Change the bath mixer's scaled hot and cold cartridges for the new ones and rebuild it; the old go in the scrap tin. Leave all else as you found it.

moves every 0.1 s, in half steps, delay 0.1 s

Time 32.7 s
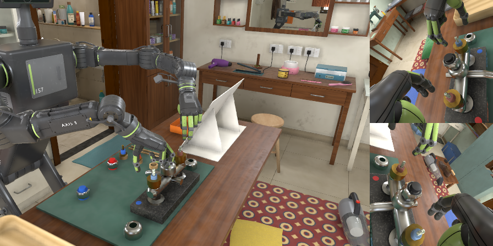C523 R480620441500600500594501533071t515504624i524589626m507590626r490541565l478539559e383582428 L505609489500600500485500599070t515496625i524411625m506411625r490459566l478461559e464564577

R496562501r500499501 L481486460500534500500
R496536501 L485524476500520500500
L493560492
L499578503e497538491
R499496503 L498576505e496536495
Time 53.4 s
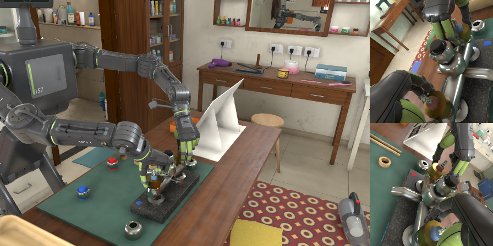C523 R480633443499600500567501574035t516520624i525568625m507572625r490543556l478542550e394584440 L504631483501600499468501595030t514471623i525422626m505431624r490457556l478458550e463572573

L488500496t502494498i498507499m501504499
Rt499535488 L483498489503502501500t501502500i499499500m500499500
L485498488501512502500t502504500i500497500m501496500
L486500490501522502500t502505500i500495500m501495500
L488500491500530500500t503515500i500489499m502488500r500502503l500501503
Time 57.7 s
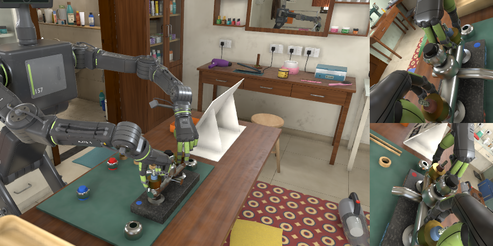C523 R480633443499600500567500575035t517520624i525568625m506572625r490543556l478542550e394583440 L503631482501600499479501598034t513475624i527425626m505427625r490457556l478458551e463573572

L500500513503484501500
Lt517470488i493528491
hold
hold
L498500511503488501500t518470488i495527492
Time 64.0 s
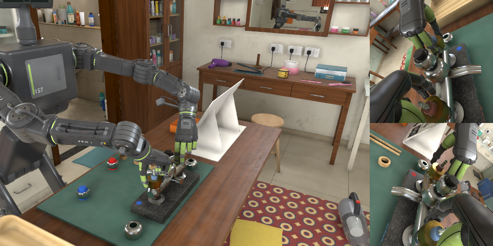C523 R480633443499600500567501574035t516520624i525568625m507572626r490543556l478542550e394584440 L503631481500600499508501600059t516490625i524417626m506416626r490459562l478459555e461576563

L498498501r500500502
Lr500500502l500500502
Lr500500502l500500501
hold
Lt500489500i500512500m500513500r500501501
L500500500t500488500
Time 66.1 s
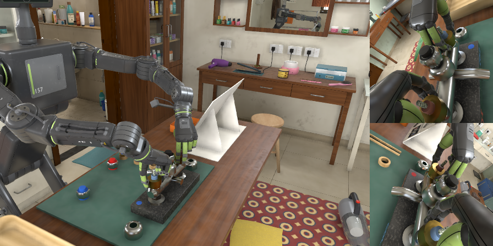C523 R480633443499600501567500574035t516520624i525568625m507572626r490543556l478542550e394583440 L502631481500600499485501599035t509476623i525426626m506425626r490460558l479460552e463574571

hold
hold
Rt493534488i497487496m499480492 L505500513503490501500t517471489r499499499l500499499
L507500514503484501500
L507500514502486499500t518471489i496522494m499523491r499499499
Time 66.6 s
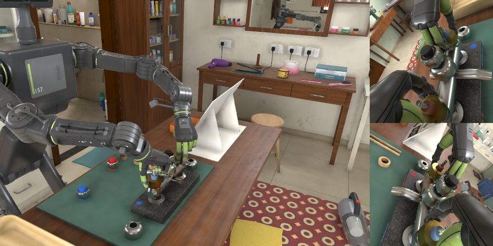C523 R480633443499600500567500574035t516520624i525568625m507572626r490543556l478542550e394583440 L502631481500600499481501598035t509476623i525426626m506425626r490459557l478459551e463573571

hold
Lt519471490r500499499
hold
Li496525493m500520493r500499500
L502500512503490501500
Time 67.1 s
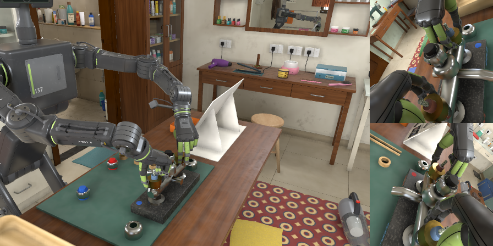C523 R480633443499600500567500574035t516520624i525568625m507572626r490543556l478542550e394583440 L503631482500600499477501597035t513475623i525424626m505427625r490457556l478458551e463573572

L502500512503484501500
L502500512
L502500512t516472490i494526492m501519493
hold
hold
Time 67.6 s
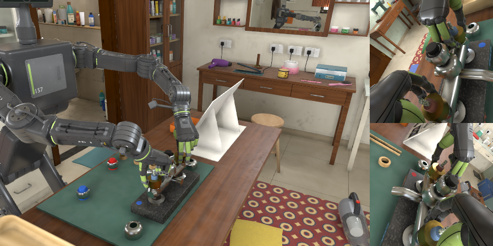C523 R480633443499600500567500574035t516520624i525568625m507572626r490543556l478542550e394583440 L503631482500600499473501596034t513475623i526424626m504428625r490457556l478458551e463572572

L500500513502488499500
L495500510503484501500
L489500506t510474490i498529492m501512495
hold
hold
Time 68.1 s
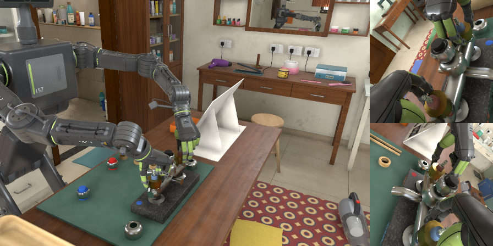C523 R480633443499600500567501574035t516520624i525568625m507572625r490543556l478542550e394583440 L505631483501600499466501594030t518473623i523422626m505434624r490457556l478458551e464571573

L483498495t505487496i498515497m500505498
L480498486t499500500i499500500m499500500
L480498486501510502500t500502500i499497500m499498500
L483498487501522502500t502503500i500495500m500496500
L485498488501530502500t502512501i501490500m501487501r500501502l500501501
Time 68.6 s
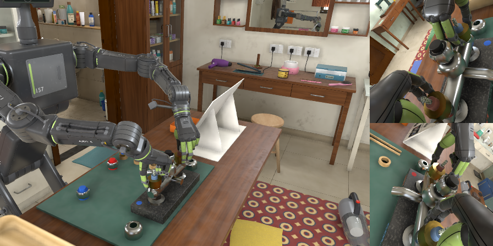C523 R480633443499600500567501574035t515520624i525568625m507572625r490543556l478542550e394583440 L504631482501600500470500595035t516476624i522420626m504432624r490457556l478458551e463571572

L487498492501536502500t501514501m501485501r500500504l501503503
L495498498500538500500t499513500i501498500m502486500r500501503l500501504
L500498500498534501500t498505500i500505500m502494501r500502506l500501503
L500498500498530501500t498500500m502500500r500502505l500499504
L498498501500524500500r500500504l501501505
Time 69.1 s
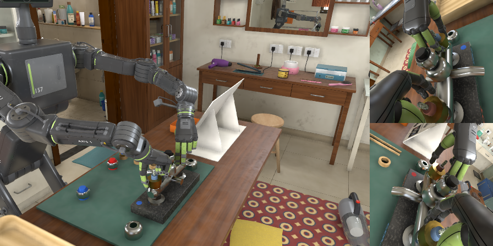C523 R480633443499600500567501574035t515520624i525568625m506572625r490543556l478542550e394583440 L502631481500600500501500600060t516491624i523416626m506415625r490459561l478460555e462576566

L498498501500512500500m500502500r500500502
L497496499500504500500r500500502
L498498501
hold
Lt500494500i500505500m500506500
Lt500488500i500511500m500512500
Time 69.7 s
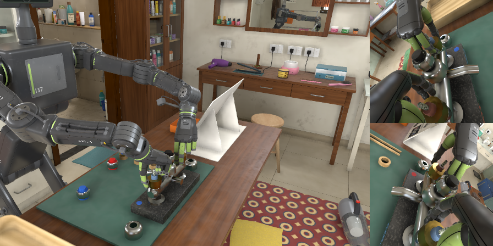C523 R480633443499600500567501574035t515520624i525568625m506572625r490543556l478542550e394583440 L502631481500600500510500600057t515489624i523418626m506417625r490459566l479461559e460576562

L499500503i500512500m500512500
Lt500489500i500513500m500512500
Lt500496499i500504499m500502499
L498500507502488499500t501483496i499510497m500508497r500500498l500500498e506490517
L498502511502474499500t503469490i498515495m499513494r500500497l501500497
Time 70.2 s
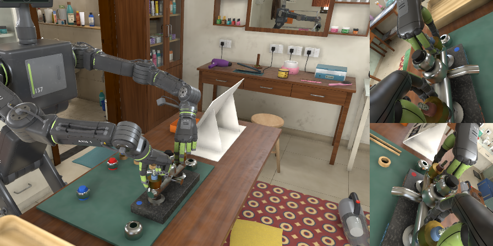C523 R480633443499600500567501574035t515520624i525568625m506572625r490543556l478542550e394583441 L502631480500600500510500600038t515481625i524427627m506428626r490459566l479461559e460576562

L497500514500468500500t504466489i498519495m499517494
L497500514500468500500t506467489i498522495m499520493r500500497l501499497
L498500513500480500500t509469489i497522494m499522492r500500497
Lt512469490l500500498
Li496522494r500500497l500500498
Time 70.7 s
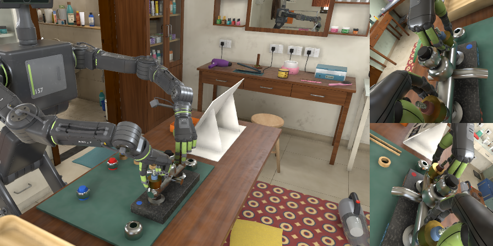C523 R480633443499600500567500574035t515520624i525568625m506572625r490543556l478542550e394584440 L502631481500600499487501599035t508476623i525426626m506425626r490459561l479460555e463573571

hold
L502500510503496501500t514469489r500499497l500499498
Rm500480491 L504500511503490501500
L505500513502486499500t515469489r500499498l500499498
hold
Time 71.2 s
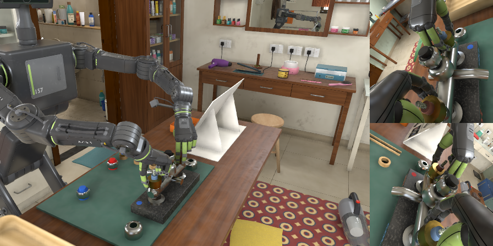C523 R480633443499600500567500574035t515520624i525568625m507572625r490543556l478542550e394584440 L502631481500600499485501599035t509476623i525426626m506425626r490459558l478460553e463573571

Lt517469489i496523493m499524491r500499499l500499499
hold
hold
L505500513503488501500t518469488r499499499
L507500512503484501500
L507500512502486499500
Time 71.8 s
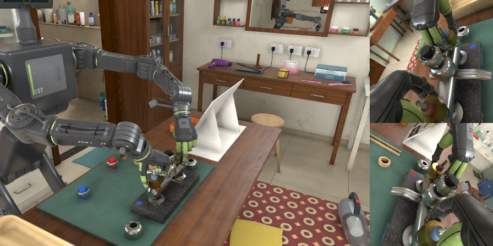C523 R480633443499600500567500574035t515520624i525568625m507572625r490543556l478542550e394584440 L502631481500600499481501598035t509476623i525426626m505425626r490458556l478458551e463573572

Lt519468488i496524493
hold
hold
L498500511503490501500t516469488i494527492m501520492
L498500511503484501500
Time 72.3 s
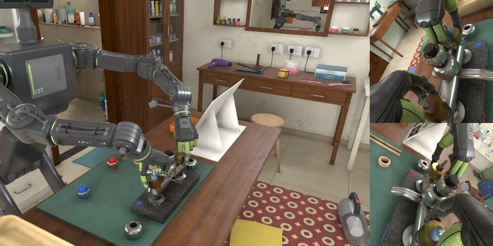C523 R480633443499600500567501574035t515520624i525568625m507572625r490543556l478542550e394584440 L503631482501600499477501597034t513475624i526425626m504427625r490457556l478458551e463572572

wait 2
Lt518469488i495526492
hold
Li495528492
L498500511503488501500
L498500511503484501500
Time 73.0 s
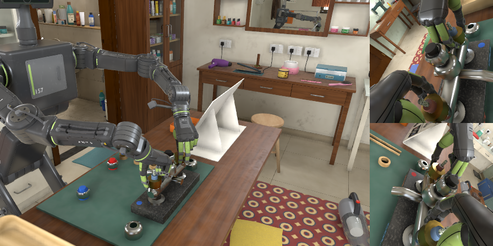C523 R480633443499600500567501574035t515520624i525568625m507572625r490543556l478542550e394584440 L503631482501600499473501596035t513475624i525424626m505427625r490457556l478458551e463571573

hold
L495500510503492501500
hold
Lt514470489
L495502508501494502500
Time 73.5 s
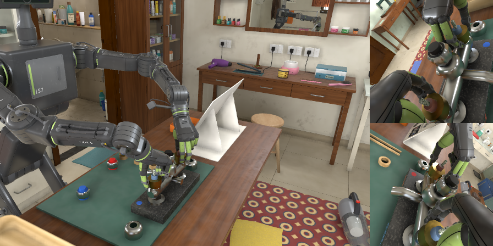C523 R480633443499600500567501574035t516520624i525568625m507572625r490543556l478542550e394584440 L503631482501600499467501594035t518475624i523423626m505428625r490457556l478458551e464570573

L491502503501486502500t509471489m501518493
L487500498503476501500t505471490
Rt494534489 L486500497503472501500e498478490
L488500496503470501500t501471490m501515494e498476484
L490502495501470502500
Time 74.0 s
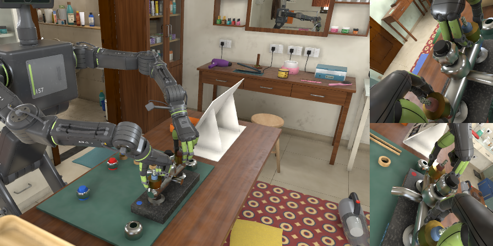C523 R480634443499600500567501574035t515520624i525568624m507572625r490543556l478542550e394584440 L503631482501600499453501588034t523476624i522423626m504431624r490457556l478458551e464567573

L490500495500474500500t500469489i499527492
L490500495500484500500
hold
Lt501468489
hold
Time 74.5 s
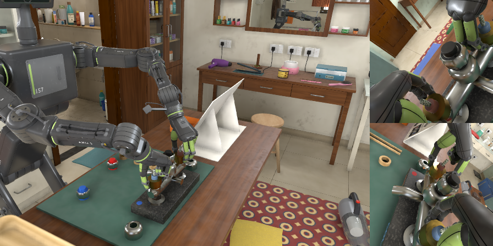C523 R480634443499600500567501574033t514521624i524567624m508570625r490543556l478542550e394584440 L503631482500600500438501578034t521478624i523425626m504432624r490457556l478458551e463564572

Rt497526493i499491498m499486495 Lt500468489i498525493m502513495
Rt498509499i499497500m500495499
R501488497499500498500t500499500i500501500m500501500
R499490498499508498500t500497500i500503500m500503500 Lt499467489
R500492500499518498500t499496499i500505499m500504499 L490500495
R497492499499528498500t498491499i499513500m499511499r500498504l500498504
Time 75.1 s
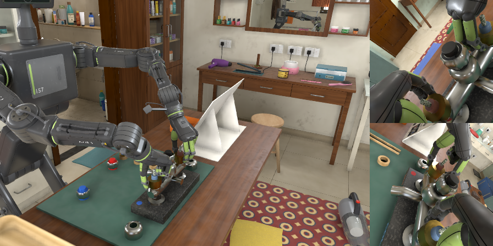C523 R480634443499600500569501573039t516518625i525570625m508573625r490543556l478542550e394584440 L503631482500600500438500578034t520478624i524426626m506432624r490457556l478458551e463564571

R496494499501532497500t499492499i499513500m499510500l500499503e470508470 Lt498467489
R494496502501532497500t500495500i499508501m499506501r500498507l501498506
R494496502502532499500t500500501r500499505l500499502
R496498501502534499500r500500504l501498503
R498498501500534500500r500500502l501499503
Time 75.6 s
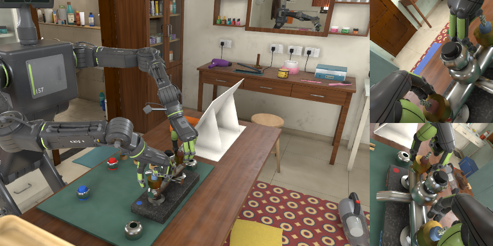C523 R481633443500600500587500550058t515509624i524583625m507583625r490540562l478540556e386587432 L503631482500600500437500578034t518478624i524426626m506432624r490457556l478458551e463564572

R497496503500532500500r500500502
R496496501500532500500r500500502
R496496501500534500500l500500501
R498496501500534500500r500500501 Lt499467488
R498498501502528499500
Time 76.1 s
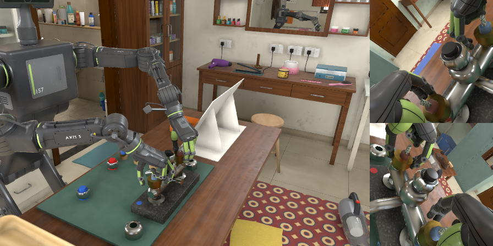C523 R481633443500600500598501520056t515511625i523582625m507582625r490541565l479539559e382587429 L503631482501600500437501578034t517478624i524426626m506432624r490457556l478458551e463564572

R496498501502520499500
R496498501500512500500
hold
hold
hold
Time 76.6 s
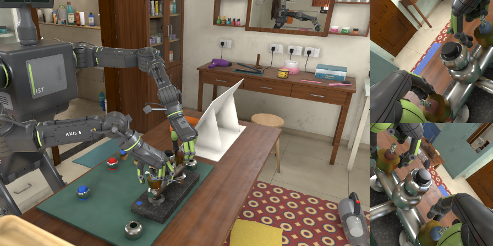C523 R481633443500600500600500503056t515511625i523582625m507582625r490540566l479539559e381588428 L503631482501600500437501578034t516478624i524426626m506432624r490457556l478458551e463564572

R499498496t500511500i500488500m499488500
R499500492500498500500
Rt500511500i500488500m500487500
R497498499499496498500t500504500i500492500m500495500
R494498500499486498500t501512498i499496499m500494498r500500499l500501499
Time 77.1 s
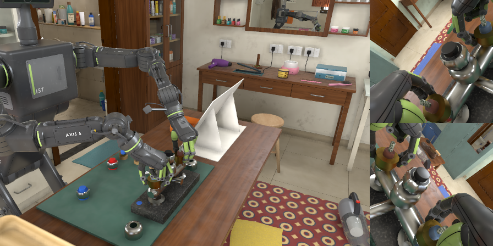C523 R481633442500600500600500505039t515518625i524572626m506572626r490540566l479539559e381588429 L503631482501600500437501578034t516478624i524426626m506432624r490457556l478458551e463564572

R489498500500476500500t502527493i499490497m499489495r500500497l500501498
R487498498500470500500t503536488i498485495m499483493l501500497
R487498498500468500500t501533489i498483495m500482493r500500497l501501497
R489498498500466500500t499533488i498478494m500478492r500500497 Lt500467488m501512495
R491498499498466501500t496531489m501478492r500500497l500500498
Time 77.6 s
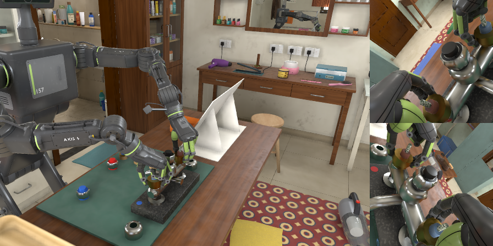C523 R480633442501600500596500528035t521524624i523574626m505573626r490540562l479540556e381588428 L503631482500600500437501578034t515478624i524427625m506432624r490457556l478458551e463564572

R492498501498466501500t494531489i499476494r500500497l500500498
R494498500501464502500t491531489r500500497l500500498
R497498503501464502500
R499498504498466501500t488532488m501480492r500501497l500501498
R499498503498478501500
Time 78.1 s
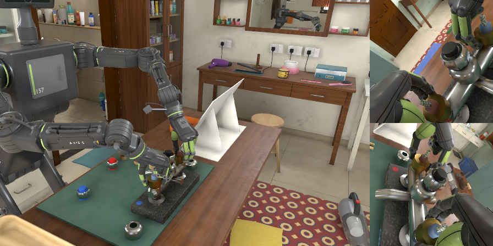C523 R481633442500600500583500555035t522522624i525572626m506571626r490540559l479540553e386587433 L503631482501600500437501578033t514478624i524427625m506432624r490457556l478458551e464564572

Rt490535488i497481495m500482493
hold
Rt496536488i497484495r499501499l500501499
Rt498528492i498488497m500486495 Lt501475493i497518496m500509497
R499496496t499510498i499496499m500495498r500501500l500501500 L490498495t500491498i499506499m500503499
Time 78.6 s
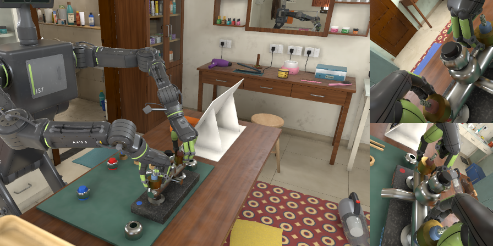C523 R481633442499600500580501561036t514520624i525569625m506571626r490542556l478542551e389586435 L503631482501600499437501578033t514478624i524426626m506432624r490457556l478458551e463564571

Rt501499500i500501500m500501500r501499501l500499501 L492498495t500501500i500499500m500499500
R499496492501510497500t500497500i500503500m500503500 L504500501501510502500t500503500i500497500m501497500
R500498487501522497500t500495500i500505500m500505500 L520502508501518502500t500504500i500495500m501495500
R498500484500530500500t499491500i499512500m500511500r500499502l500500502e484498485 L529500515500520500500t500510500i500489500m500488501r500500503l501502502
R498500484500534500500t500494500i499510500m500508500r499499506l500499503 L527498516500518500500t500509500i500494500r500501504l501503503
R499496485502536499500t500497500i498508499m500504500 L515498512500512500500t500505500i500498500r500502507l501502505
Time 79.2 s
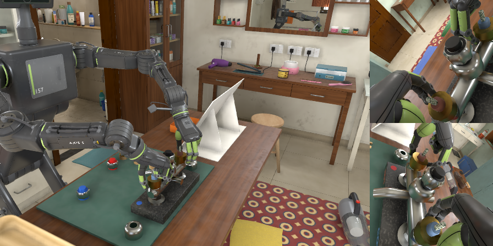C523 R481634440500600500587500549049t515514624i525578626m507578626r491541557l478541552e386586433 L507631483500600500446500584045t514483624i524420626m507426625r490457556l478459551e463567572

R498498488502536499500t500501500i499501500l501498504 Lm500498500r500501504
R497498486500536500500i500498500r500500502 Lt501499500r500499504
R500498487500536500500i500497500r500500502l501499503 Lr500500502l500500502
R500498489500532500500r500500502 Lr500500502
R499498492500524500500r500500502l500500502 Ll500500502
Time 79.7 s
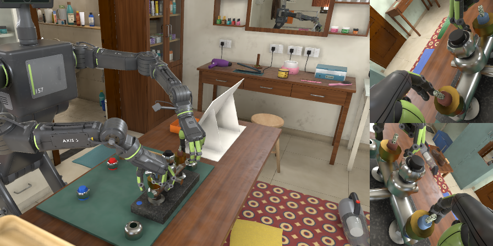C523 R481634435500600500599500516055t515512624i524582625m507582626r490540564l479539557e382586429 L509631484500600500450500587055t515488624i524418626m506419625r490458563l479461557e463569572

R499498496500512500500 Lr500500502
Ll501500502
Lr500501501
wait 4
L496496501
hold
hold
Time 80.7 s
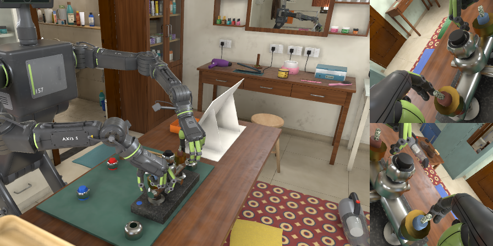C523 R482634434500600500600500506055t515512625i524581625m507582626r490540566l479539559e382586428 L509631484500600500450500587055t515488624i524418626m506419625r490460566l479461560e463569572

hold
R496496501t500505500i500495500m500494500 L497496503t500495500i500505500m500505500
R496494501 L497494503
Ri500495500m500494500 Lt500495500i500505500m500505500
Rt500504500i500495500m500496500 L497496499t500496500i500505500m500504500
R489496506t500504500 L497498492t500496500
R482496515t500504499i500498500m500497499 L493498481i500503499
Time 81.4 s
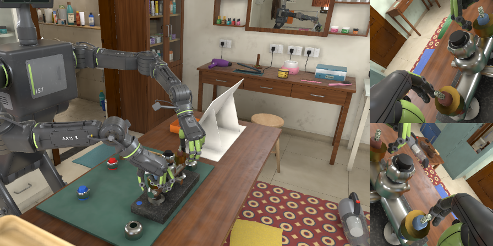C523 R482633434500600500600500506044t515517625i524576625m507575626r490540566l479539559e381586428 L509631484500600500450500587044t515483624i524424626m506425625r490460566l479461560e464568572

R479498537t501515497i500494499m500492498r500501498l500501498 L471498468t501486497i499508498m500507498r500500498l500500498
R484498561t500505499i500498500m500497499r500501500l500501500 L448496461t500497500i500503500m500502500r500501500l500500499
R497498573t500498501i501495500m500502501e515500512 L435496474t503499500i500499500m500499500r500500501l500500501e499482492
R509500567t500494501i501492499e529496521 L433494490t512499502l500500501
R521496522t501503500i500502500m500495499 L460494514t516493501i500497500
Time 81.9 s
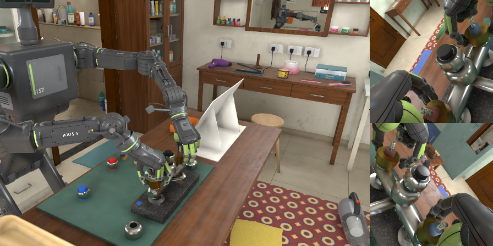C523 R480633444500600500600500505039t514522624i523575626m506577626r490541565l478539559e380587427 L503631479500600501450499587041t502485623i524430625m506429625r490460565l479461559e463566569

R527496482t500499500i500501500m500499499 L507496536t508495500
R518496451i500501500r500500501 L540500539t501499500
R503498431 L564502536500498500500t498500500m499508499
R486498450t493509499i500499500 L557502516m500511498
R473498489t497507499 L528502488t498500500i498508500m500504500
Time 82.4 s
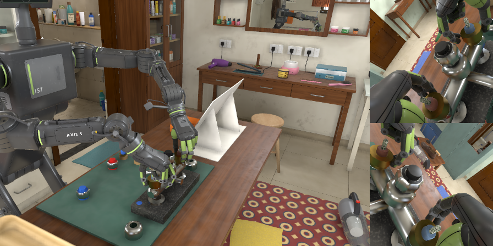C523 R483633437500600500600500505043t517515625i524574625m506573625r490540566l478540559e383585430 L505630483500600500451500587042t517479624i525420626m506424626r490460566l478461560e464567574

R468496530t500502500 L483496466i500502500m501500500
R477496559t501500500 L450494461m500498500e495488470
R495498568 L435494474
R511498555i500493499e530496523 L438494493t509494500
R524496513m500493499 L473494518t509490500
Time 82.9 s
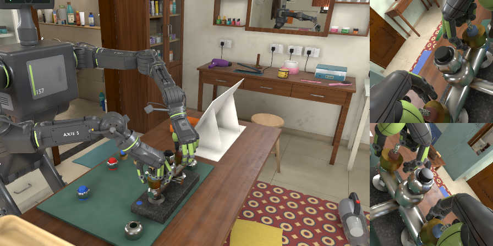C523 R480633445500600500600500505041t515521624i524575626m506579626r490540566l478540559e380587427 L501631478500600500450500587045t509488624i524427625m507427625r490460566l478461560e463566569

R531496480i500499500 L510498539t503496500
R518498451i500501500m500499500 L541502543t500499500r500501499
R500498434t496505500 L563502539t498501500m499507499
R484498449t492510499 L554504515m499510499
R472498487t496508499 L526502484i498508499m500503500
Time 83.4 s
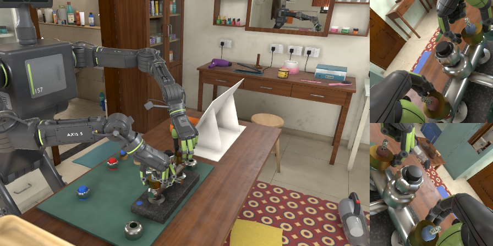C523 R483633437500600500600500505043t517515625i524573625m506572625r490540567l478540559e383585430 L505630484500600499451501587041t516479624i525420626m507425625r490460566l478461559e464566574

R470496528t499502500m500501500 L485496463i499502500m500500501
R477496559t501499500 L450496463m500498500
R495498570i501495500 L436496476i500499500e498480490
R511500555i500492499 L436494493t510493500e501480504
R524498513i500497500m500493499 L472494516t510490500e503490520
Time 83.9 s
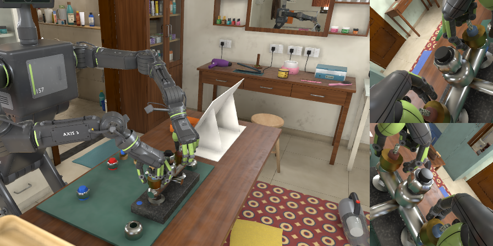C523 R480633445500600500600500505042t515521624i524575625m506579626r490540567l478540559e380587427 L501631478500600500450500587046t508488624i523427625m506427625r490460566l478461559e463565569

R529498479i500499500 L510500539t503496500
R518496451i500501500m500499500 L541500543t500499500
R502496434t496504500i500501500e499486496 L563502539t498501500m499507499
R485498448t493510499 L554504515i499505500m499510498
R472498487m500501500 L526502484i499508500m500503500
